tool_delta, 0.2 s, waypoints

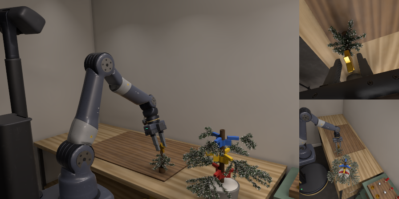R 39 451 1177, 26 94 -23, 66 0 75, 38. Base. Camera 590, -1 18 98, 100 4 0

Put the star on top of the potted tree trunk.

R501500502500500500500 B500500500
